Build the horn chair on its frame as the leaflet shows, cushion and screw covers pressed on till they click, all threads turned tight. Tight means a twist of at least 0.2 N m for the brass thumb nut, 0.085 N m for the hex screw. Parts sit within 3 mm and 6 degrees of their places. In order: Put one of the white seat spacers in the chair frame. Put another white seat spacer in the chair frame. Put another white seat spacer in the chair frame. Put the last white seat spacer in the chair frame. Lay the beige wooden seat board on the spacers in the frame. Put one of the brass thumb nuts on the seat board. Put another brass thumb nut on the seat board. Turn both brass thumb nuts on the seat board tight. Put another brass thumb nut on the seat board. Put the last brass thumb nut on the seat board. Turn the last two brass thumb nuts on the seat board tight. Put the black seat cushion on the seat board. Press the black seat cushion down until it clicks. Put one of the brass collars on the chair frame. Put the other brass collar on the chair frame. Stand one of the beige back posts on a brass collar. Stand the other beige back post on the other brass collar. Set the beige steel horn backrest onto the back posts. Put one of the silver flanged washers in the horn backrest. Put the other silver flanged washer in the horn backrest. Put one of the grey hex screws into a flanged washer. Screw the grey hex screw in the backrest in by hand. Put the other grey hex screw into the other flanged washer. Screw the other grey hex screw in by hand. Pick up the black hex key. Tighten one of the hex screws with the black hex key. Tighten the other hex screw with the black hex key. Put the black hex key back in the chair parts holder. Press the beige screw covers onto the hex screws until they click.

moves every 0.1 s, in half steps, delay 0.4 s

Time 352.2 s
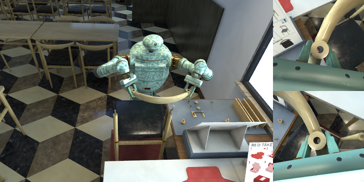C541 R504718493540582459429500430035e434714554 L594718498465582455421499561035e648719564

B503481500
B502489500
hold
hold
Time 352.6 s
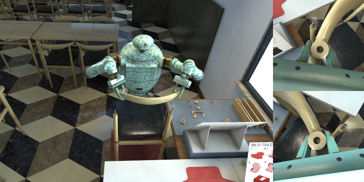C541 R487718491540582459429500430035e419714552 L577718496465582455421499561035e632719562

R500504488 L500504488500500500500
R496512471 L497510469
R494516461 L494516459
R495514463 L496514461498500500500
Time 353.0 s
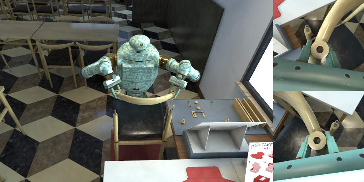C541 R483718490540582459429500430035e416714551 L574718495465582455421499561035e630719562

R497514467 L497512465
R495514465 L497512465
R493514463 L495512463
R495514465 L498512461
